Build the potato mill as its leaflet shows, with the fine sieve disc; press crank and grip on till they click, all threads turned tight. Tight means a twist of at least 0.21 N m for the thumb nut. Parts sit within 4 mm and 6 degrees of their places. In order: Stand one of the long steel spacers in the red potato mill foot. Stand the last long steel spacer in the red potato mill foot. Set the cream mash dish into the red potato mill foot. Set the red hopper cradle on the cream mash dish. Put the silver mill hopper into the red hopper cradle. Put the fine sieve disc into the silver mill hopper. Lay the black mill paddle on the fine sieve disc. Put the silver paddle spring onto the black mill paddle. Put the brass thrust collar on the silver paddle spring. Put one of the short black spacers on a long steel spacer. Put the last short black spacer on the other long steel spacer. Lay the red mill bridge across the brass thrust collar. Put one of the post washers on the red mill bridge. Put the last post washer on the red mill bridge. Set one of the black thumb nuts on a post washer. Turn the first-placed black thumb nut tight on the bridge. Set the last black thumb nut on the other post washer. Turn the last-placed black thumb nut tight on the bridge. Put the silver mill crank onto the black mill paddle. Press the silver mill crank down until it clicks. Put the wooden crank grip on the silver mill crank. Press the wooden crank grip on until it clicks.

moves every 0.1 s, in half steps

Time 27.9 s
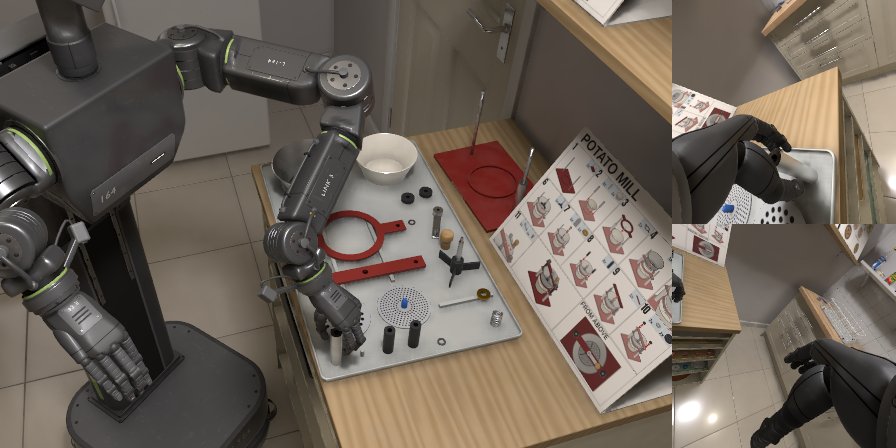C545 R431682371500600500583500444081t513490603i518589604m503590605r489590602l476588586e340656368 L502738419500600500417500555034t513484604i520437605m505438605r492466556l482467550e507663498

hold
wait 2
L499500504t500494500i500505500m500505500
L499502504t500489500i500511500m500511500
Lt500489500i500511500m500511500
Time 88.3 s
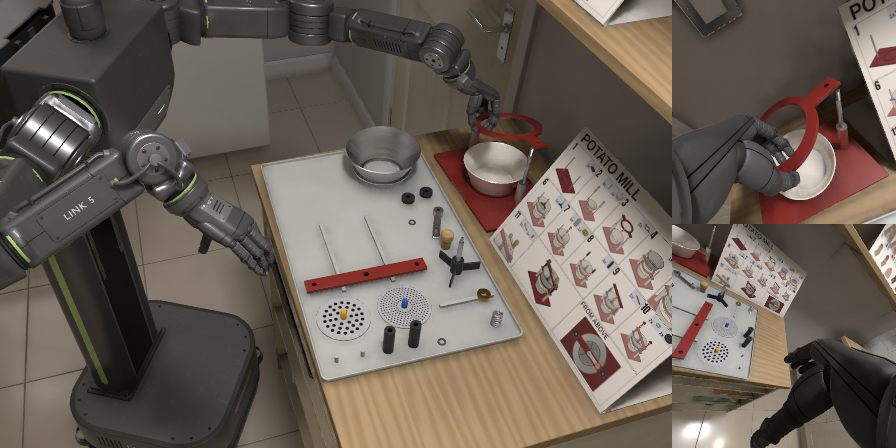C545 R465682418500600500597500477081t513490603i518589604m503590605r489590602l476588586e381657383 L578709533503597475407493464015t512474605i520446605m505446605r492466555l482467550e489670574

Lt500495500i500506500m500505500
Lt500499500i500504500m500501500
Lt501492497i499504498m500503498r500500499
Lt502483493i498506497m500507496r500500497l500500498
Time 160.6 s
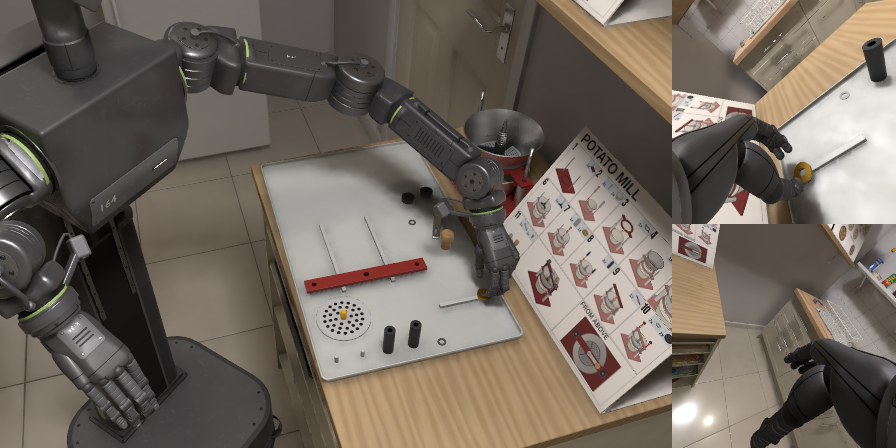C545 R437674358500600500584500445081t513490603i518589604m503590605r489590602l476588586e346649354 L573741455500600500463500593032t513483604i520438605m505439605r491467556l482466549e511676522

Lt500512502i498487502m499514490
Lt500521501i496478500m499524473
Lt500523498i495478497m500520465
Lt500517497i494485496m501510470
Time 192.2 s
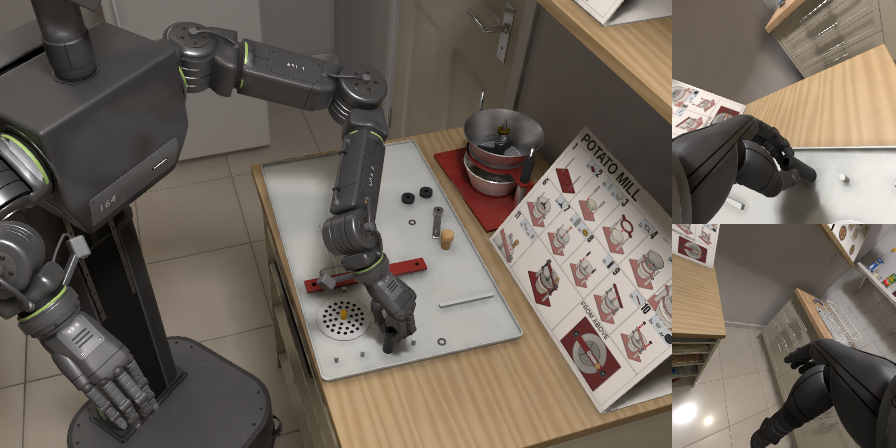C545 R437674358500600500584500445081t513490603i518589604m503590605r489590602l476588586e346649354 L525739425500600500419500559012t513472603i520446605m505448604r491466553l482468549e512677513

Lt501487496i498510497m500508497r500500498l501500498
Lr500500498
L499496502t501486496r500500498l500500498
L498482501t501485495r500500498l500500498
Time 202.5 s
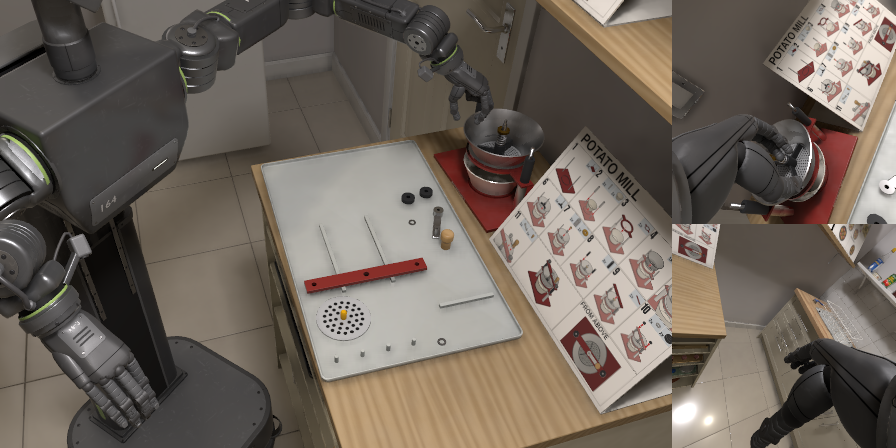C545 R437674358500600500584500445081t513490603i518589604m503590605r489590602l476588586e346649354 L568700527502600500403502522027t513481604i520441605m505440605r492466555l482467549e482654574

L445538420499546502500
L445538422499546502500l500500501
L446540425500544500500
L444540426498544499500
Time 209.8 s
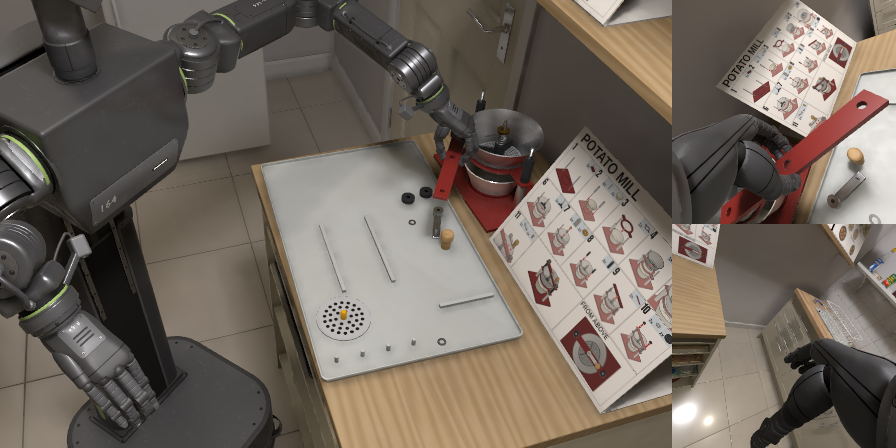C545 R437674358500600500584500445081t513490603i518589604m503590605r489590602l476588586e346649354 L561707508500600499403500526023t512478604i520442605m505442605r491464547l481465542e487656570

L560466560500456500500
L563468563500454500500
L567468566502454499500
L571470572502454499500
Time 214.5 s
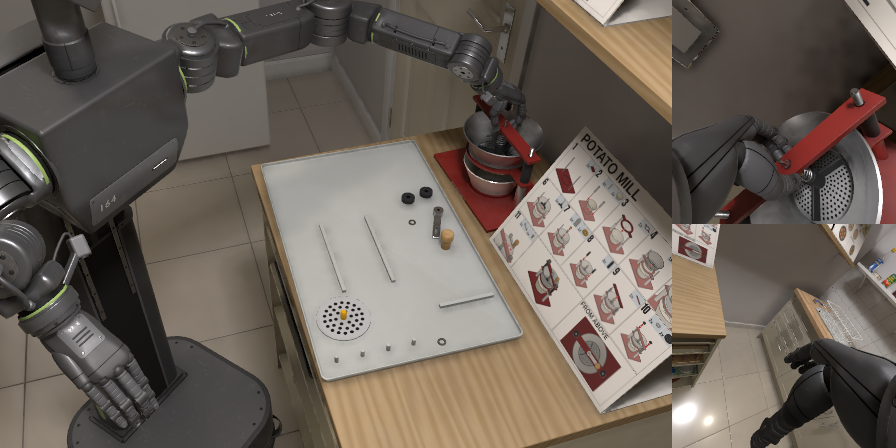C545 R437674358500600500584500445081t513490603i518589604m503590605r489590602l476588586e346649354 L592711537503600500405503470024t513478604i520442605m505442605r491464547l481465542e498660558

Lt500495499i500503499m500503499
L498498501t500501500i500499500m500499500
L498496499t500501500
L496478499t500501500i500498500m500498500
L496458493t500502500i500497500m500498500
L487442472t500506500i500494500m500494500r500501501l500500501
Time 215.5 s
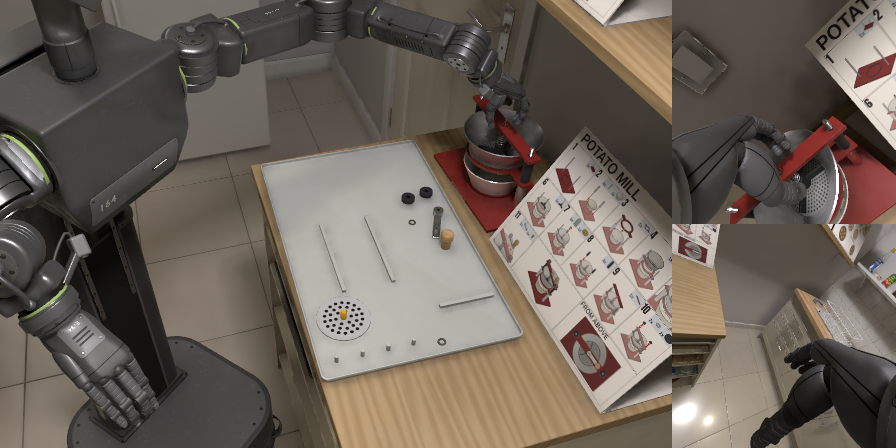C545 R437674358500600500584500445081t513490603i518589604m503590605r489590602l476588586e346649354 L586701523503600500404503473043t513488604i520433605m505433605r491466550l481466545e498659558

L455518384499508502500r500500504l500500502
L455526386499508502500l500500501e523506469
L456532388499510502500r500500504l500500501
L456536388499510502500r500500502l500500501
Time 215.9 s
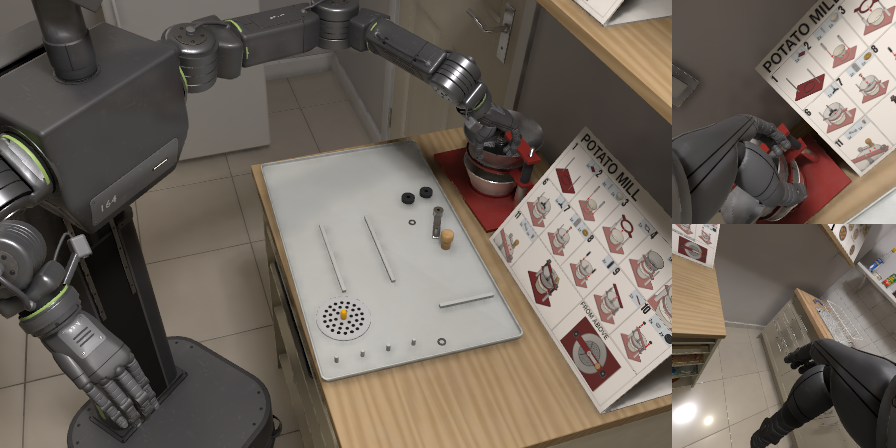C545 R437674358500600500584500445081t513490603i518589604m503590605r489590602l476588586e346649354 L578705503502600501403502477044t513489604i520433605m505433605r491466554l482467548e502660553

L456540388499512502500l500500501
L458544391500512500500
L458546391500512500500
L457548393499510502500l501500501e527516439
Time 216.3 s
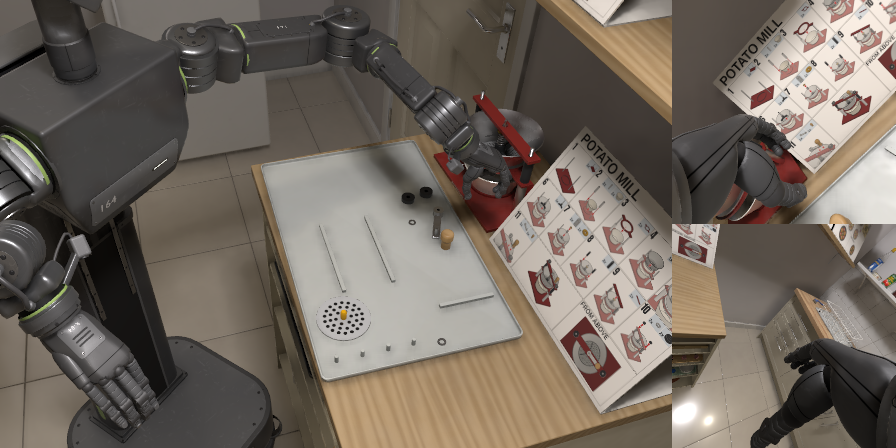C545 R437674358500600500584500445081t513490603i518589604m503590605r489590602l476588586e346649354 L571713482502600501401502484044t513489604i520433605m505433605r491466555l481467549e507664544

L459548393499510502500e529502433
L459550395498510501500e528498429
L459552395498510499500l500501501e526500422
L460552396500510500500e524500413
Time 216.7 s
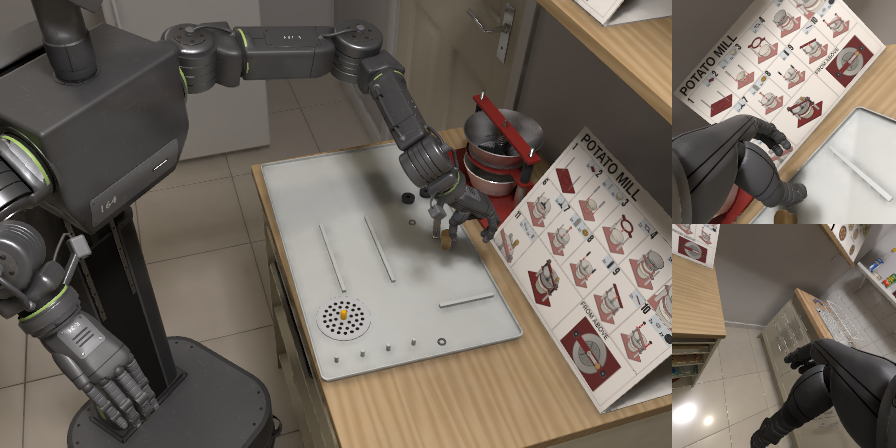C545 R437674358500600500584500445081t513490603i518589604m503590605r489590602l476588586e346649354 L563722463501600500400501491044t513489604i520433605m505433605r491466556l482467550e512665531

L460552396500510500500
L462556398499510502500
L459558399499508502500
L462560404499506502500
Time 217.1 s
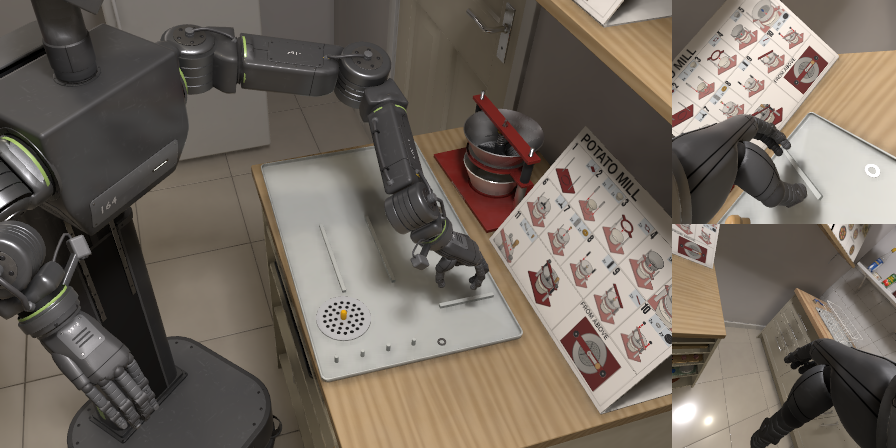C545 R437674358500600500583500445081t513490603i518589604m503590605r489590602l476588586e346649354 L556733444500600501400500496044t513489604i520433605m505433605r491466556l482467551e514669515

L464556413498506499500e494536411
L473548432e490528431
L479538455e491520450
L489522478
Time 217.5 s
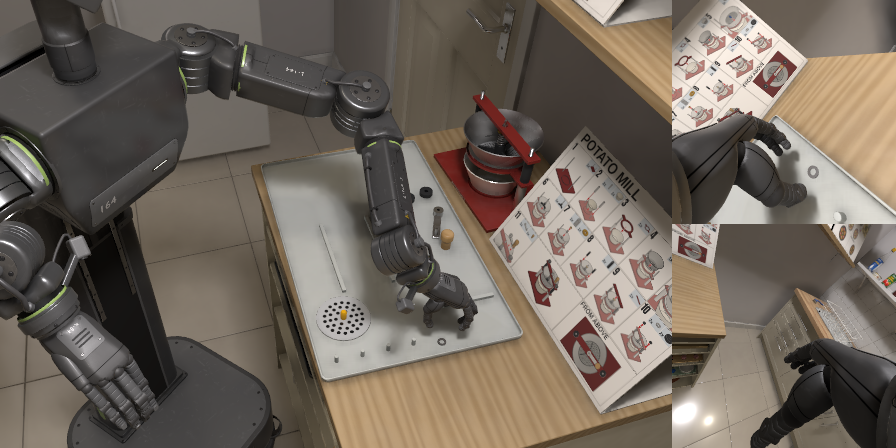C545 R437674358500600500584500445081t513490603i518589604m503590605r489590602l476588586e346649354 L551742430500600500400500499044t513489604i520433605m505433605r491466556l482467551e512674502

L496508493
hold
hold
hold
Lt500502501i499496501m500504499
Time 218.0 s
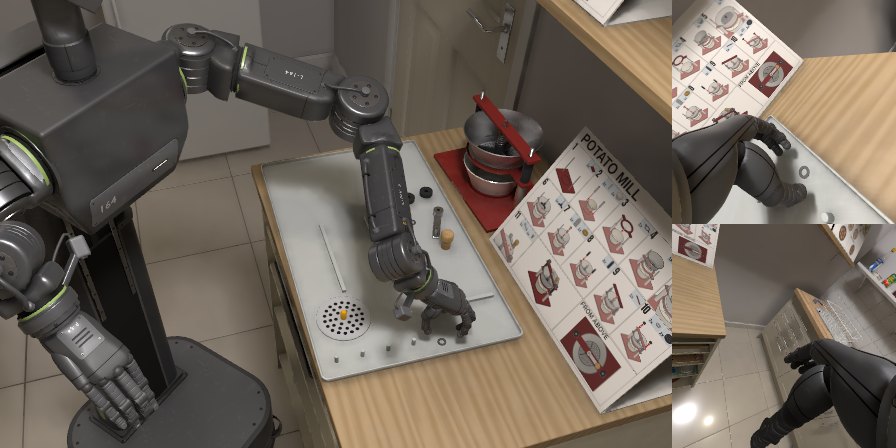C545 R437674358500600500584500445081t513490603i518589604m503590605r489590602l476588586e346649354 L550743429500600500400500499044t513489604i520433605m505433605r491466556l482467551e512675500

Lt500509501i497489501m499515491
Lt500516500i495483500m499526476
Lt500518499i495483498m500526464
Lt500513498i495489497m501514470
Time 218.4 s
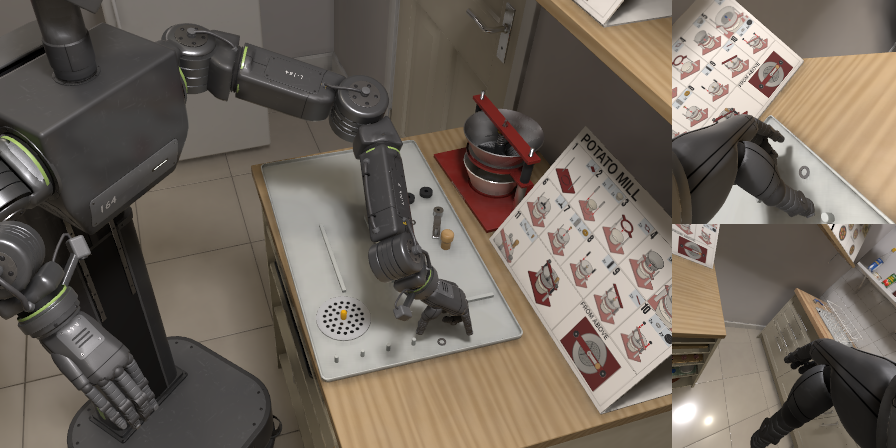C545 R437674358500600500584500445081t513490603i518589604m503590605r489590602l476588586e346649354 L550743429500600500400500499056t513506604i515414605m505461575r491466556l482467551e512675500

Lm501505482
Lm500501493
Lm500501496
Lt500501500
Lm500500499
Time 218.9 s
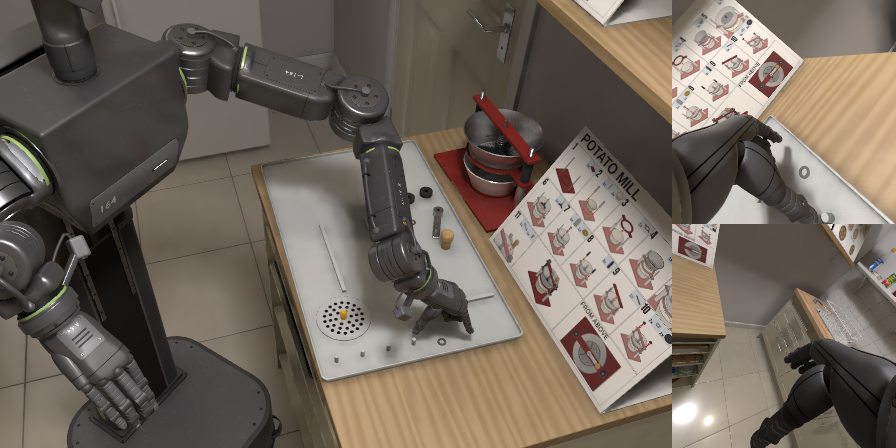C545 R437674358500600500584500445081t513490603i518589604m503590605r489590602l476588586e346649354 L550743429500600500400500499060t513511603i513413605m505464562r491466556l482467551e512675500

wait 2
L499502502t500495501i500506500
L499506502t500491500i500512493
L499508502t500488495i500512491
L497508503t500487489i500511487
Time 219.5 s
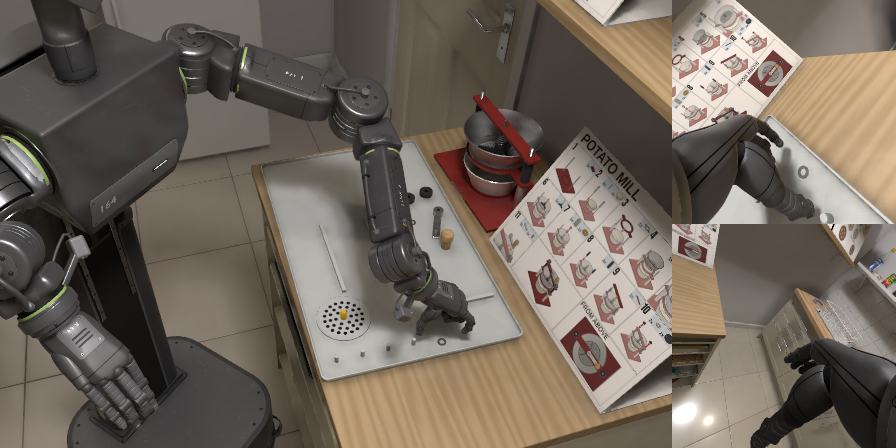C545 R437674358500600500584500445081t513490603i518589604m503590605r489590602l476588586e346649354 L550744429500600500400500499044t513502603i513426600m505463562r491466556l482467551e512675500

L497508503t500488487i501510491
L498508501t500489491i501510496
L499508502t501489496i501509499
L499508502t501490499i500505500
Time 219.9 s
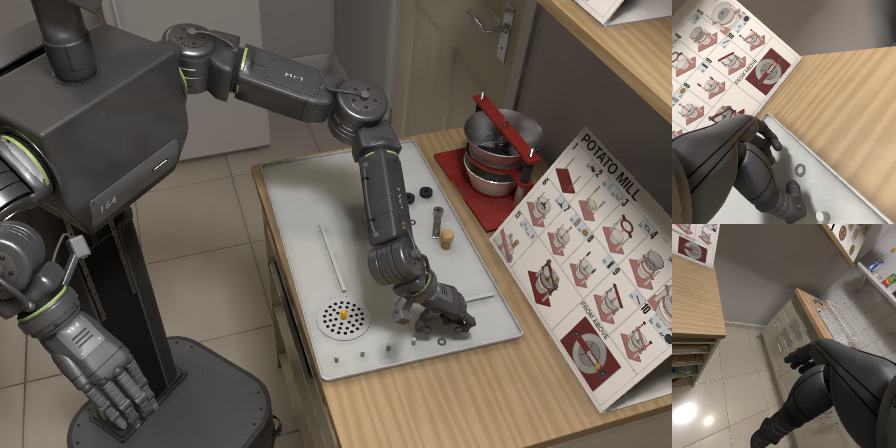C545 R437674358500600500584500445081t513490603i518589604m503590605r489590602l476588586e346649354 L550746429500600500400500499024t513487591i514438592m505463562r491466556l482467551e511676500

L499506502t500496500i500504500
L499506502
L499508502
L499508504t500499499
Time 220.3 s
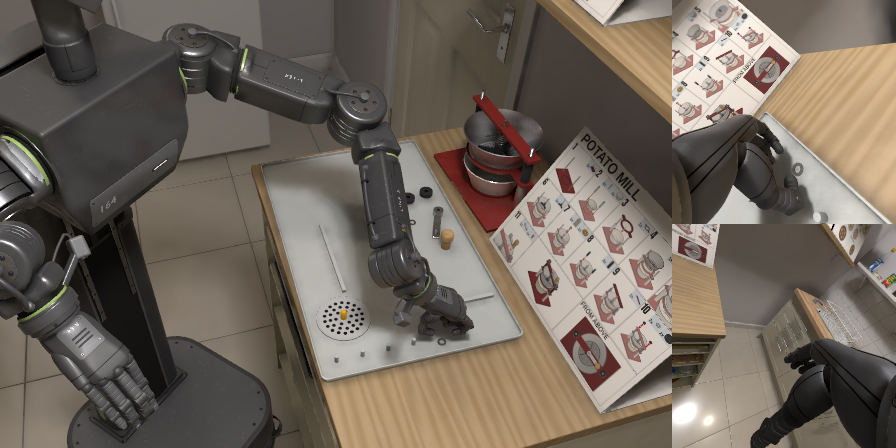C545 R437674358500600500584500445081t513490603i518589604m503590605r489590602l476588586e346649354 L550748429500600500400500499018t513483591i514441592m505463562r491466556l482467551e511677499

L499508504
L499508502
L498508501t500498499i500504498m500500499r500500499l501500499
L498508501t500499500i500500499m501500500r500501500
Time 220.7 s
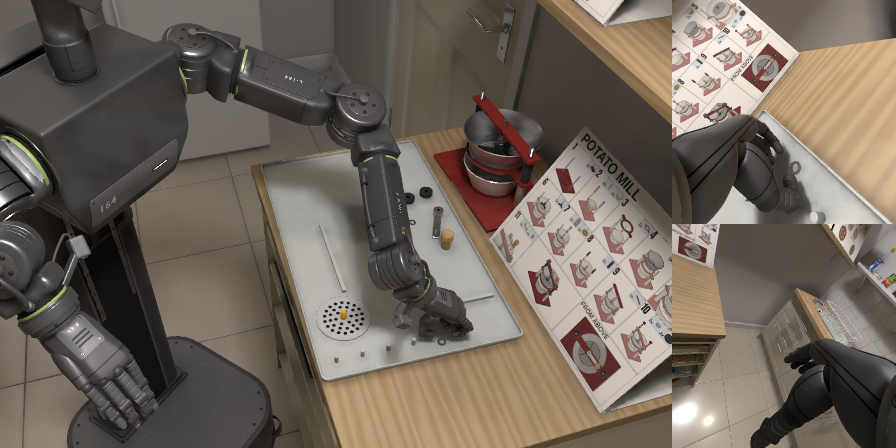C545 R437674358500600500584500445081t513490603i518589604m503590605r489590602l476588586e346649354 L550749429500600500400500499016t514481590i514441592m505463562r491466556l482467550e511678499

L499508502i500499500m500500501
L499508502m500500501
L499506502
L499506502r500499500
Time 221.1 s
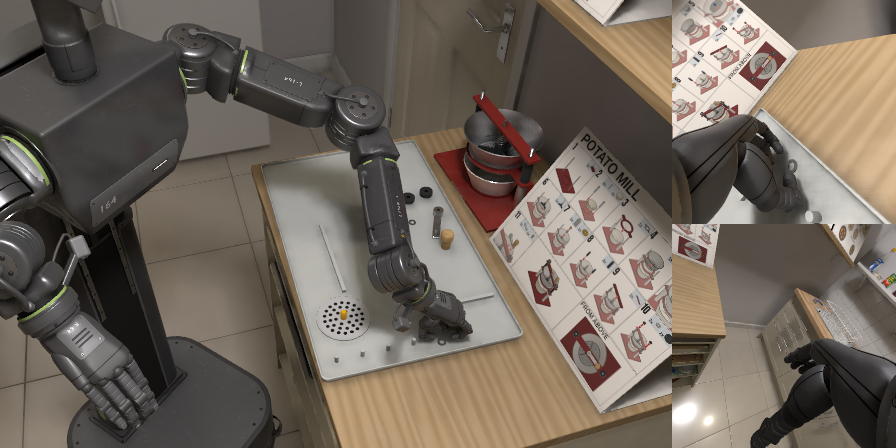C545 R437674358500600500584500445081t513490603i518589604m503590605r489590602l476588586e346649354 L550751429500600500400500499015t514480590i514441591m505463563r492467555l482468550e510679499

L499508502
L499508504
L499508504
L499508504
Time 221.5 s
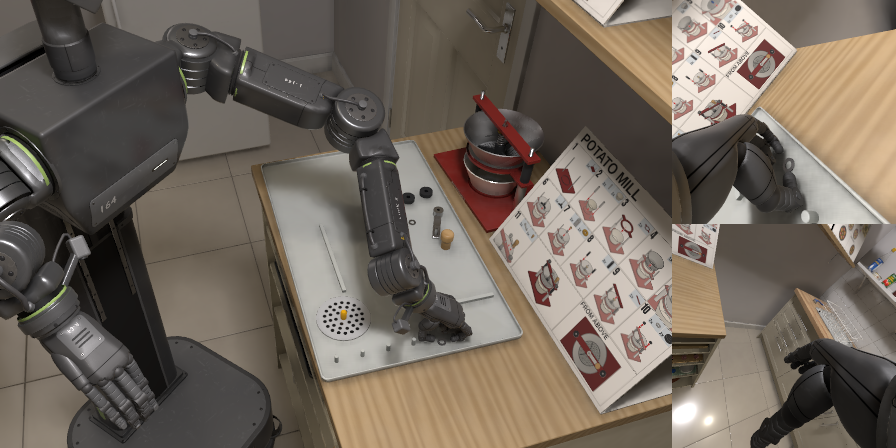C545 R437674358500600500584500445081t513490603i518589604m503590605r489590602l476588586e346649354 L550752429500600500400500499015t514480590i514441591m505463563r492466555l482467550e510680498

hold
hold
hold
L498498501t501495500i500505500
hold
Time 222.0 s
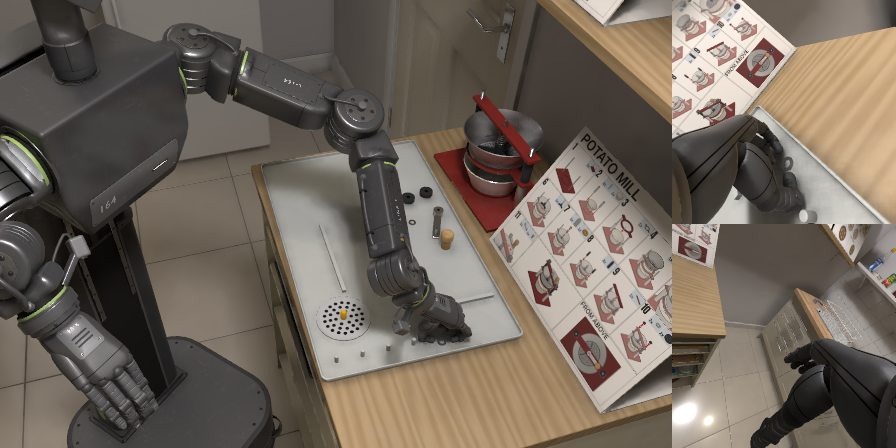C545 R437674358500600500584500445081t513490603i518589604m503590605r489590602l476588586e346649354 L550753429500600500400500499014t514479590i514442591m505463563r492466555l482467550e510680498

hold
L499498502i500505500
Lt500499500
Lt500498500i500505500
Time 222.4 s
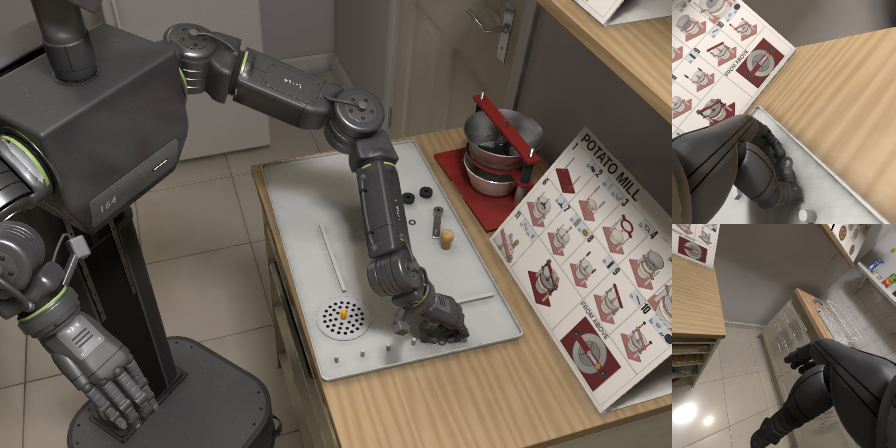C545 R437674358500600500584500445081t513490603i518589604m503590605r489590602l476588586e346649354 L550753429500600500400500499007t514475590i515448592m505463563r492466555l482467550e510680498

Lt500497500i501505500
Lt500497500i500505500
Lt500501500i500501500
Lt500499498i500502498m500500499
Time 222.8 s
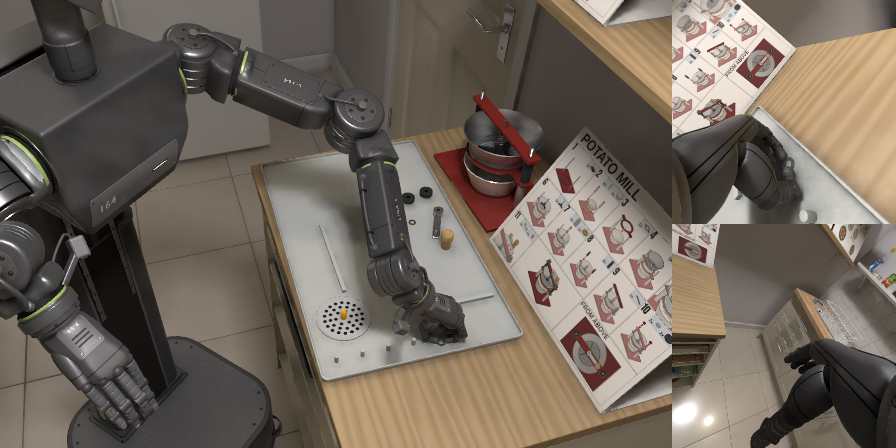C545 R437674358500600500584500445081t513490603i518589604m503590605r489590602l476588586e346649354 L550753429500600500400500499004t514474591i515451592m505463563r492466555l482467550e510680498

Lt501496497i501505497m500500497r500500497l500500498
Lt501494497i501505497
Li501506497m500500497
L499496502t500493498m500500497r500500498l501500498
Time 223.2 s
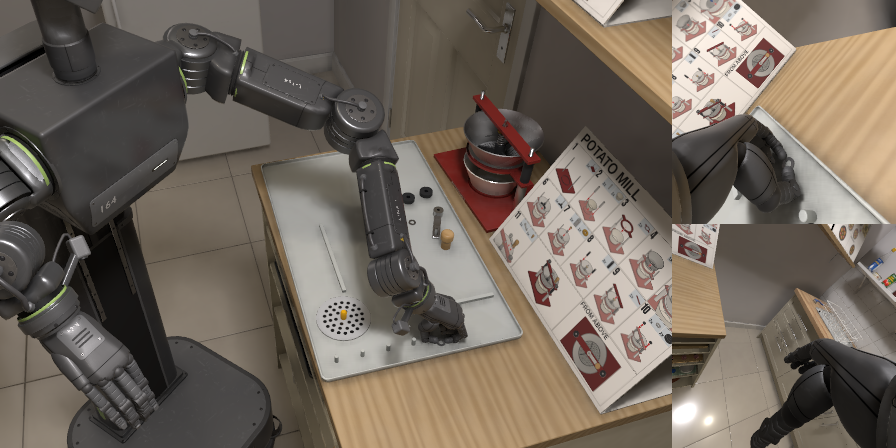C545 R437674358500600500584500445081t513490603i518589604m503590605r489590602l476588586e346649354 L550753429500600500400500499004t515474590i515451592m505463560r492466553l482467548e510680498

L499490502r500500498
L499480504m500500497r500500498l501499498
L504464509
L509448519m500500497r500500498l500500498
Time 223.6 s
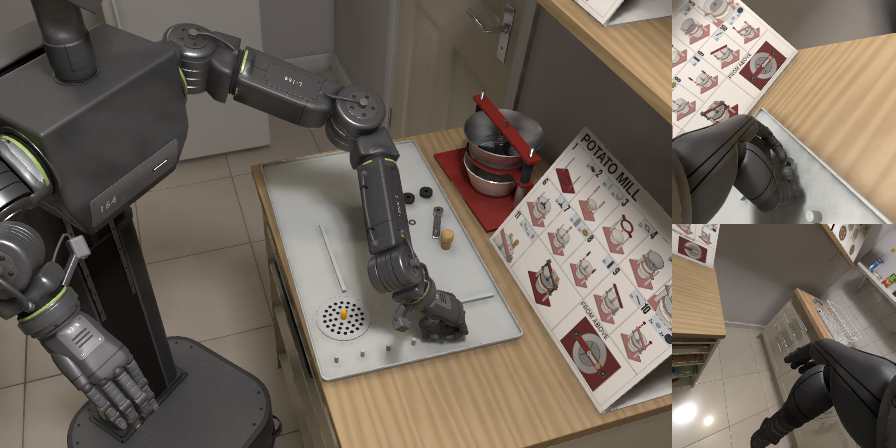C545 R437674358500600500584500445081t513490603i518589604m503590605r489590602l476588586e346649354 L550751429500600500400500499004t514474591i515451592m505463557r492466551l483467546e511679499

L522432539500498500500e516460540
L533422561e517450559
L543418578500496500500t501494497m500499498r500499498l500499499
L548420588499496502500
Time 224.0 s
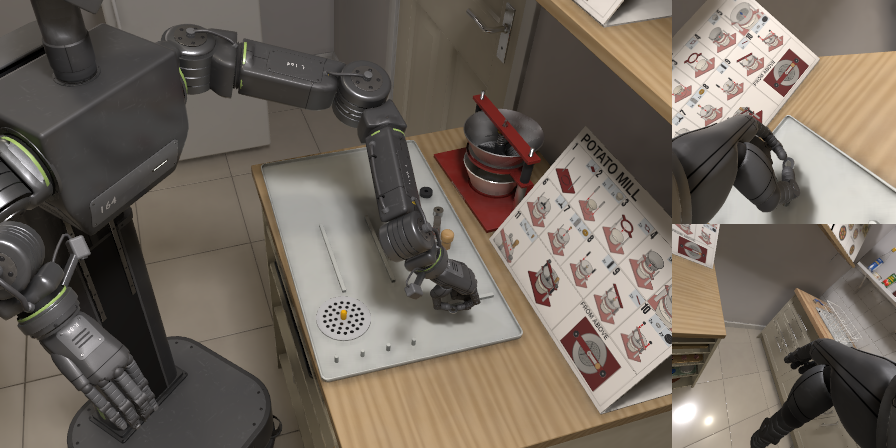C545 R437674358500600500584500445081t513490603i518589604m503590605r489590602l476588586e346649354 L555739437501600500400501498004t514474591i515451592m505463554r492466549l482467544e513671509

L553426594499494502500
L554430598
L556434598500494500500
L555436600502494501500e491466564
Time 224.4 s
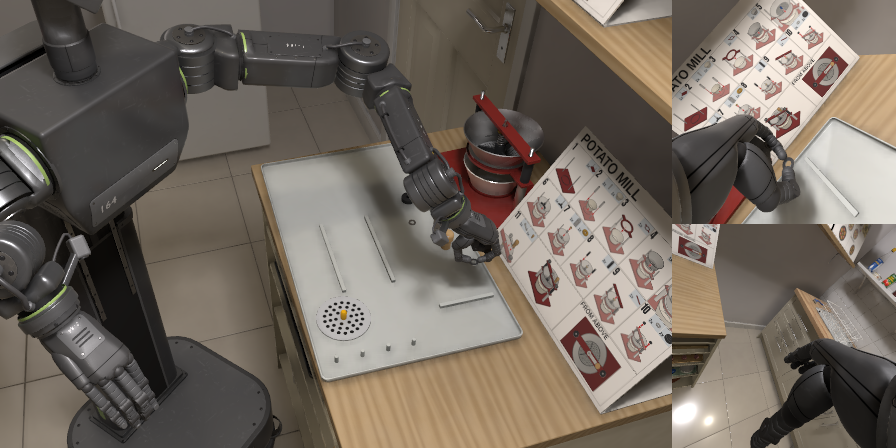C545 R437674358500600500584500445081t513490603i518589604m503590605r489590602l476588586e346649354 L566724456500600499400500495005t514474591i515451592m505462553r492465548l482466544e513665524

L557440601502494501500e488466559
L557442601500494500500
L557446603501494498500
L558448603501494498500
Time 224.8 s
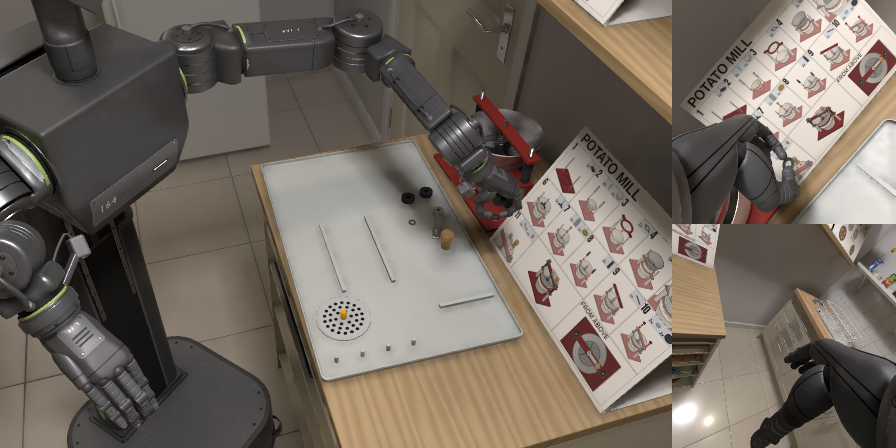C545 R437674358500600500584500445081t513490603i518589604m503590605r489590602l476588586e346649354 L577714474500600500400500491005t514474591i515451592m505462553r492465548l482466544e511659535

L558450605500494500500
L558452605500494500500
L559458608500494500500
L559464608e494486515
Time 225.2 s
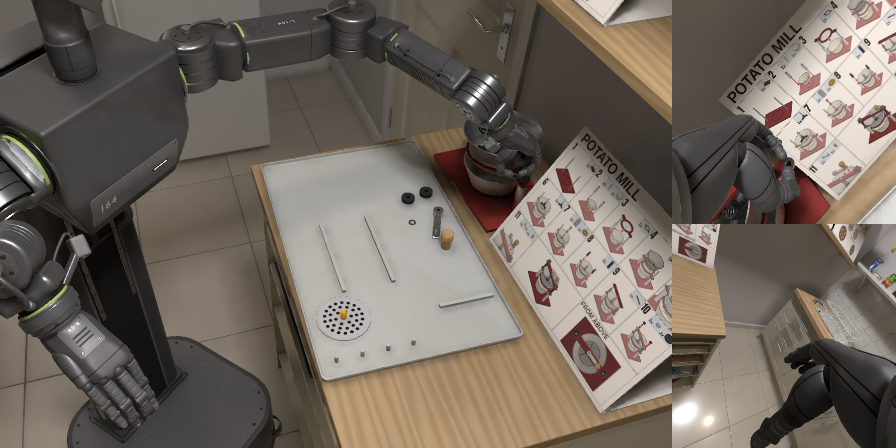C545 R437674358500600500584500445081t513490603i518589604m503590605r489590602l476588586e346649354 L588705492499600500401499487005t514474591i515451592m505462553r492465548l482466544e509657541

L558476605501496498500e500490506
L554490598501496498500e500494500
L540510573
L525522546
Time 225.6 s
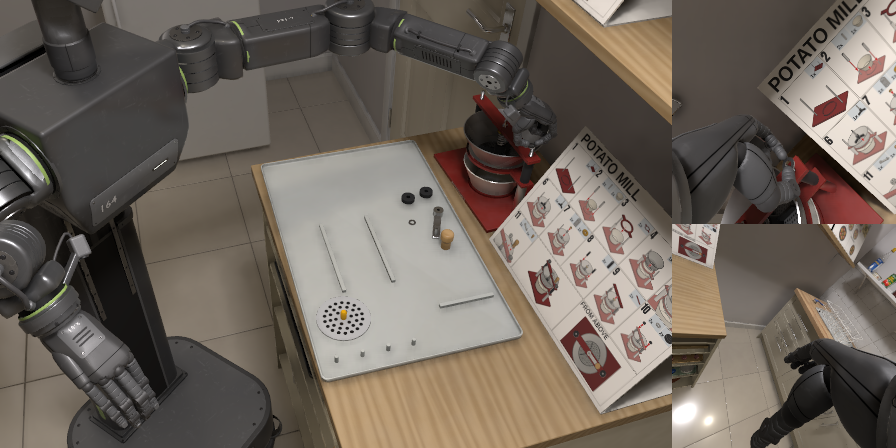C545 R437674358500600500584500445081t513490603i518589604m503590605r489590602l476588586e346649354 L599703510499600499401499485005t514474591i515451592m505462553r492465548l482466544e508656542

L511520522
hold
hold
hold
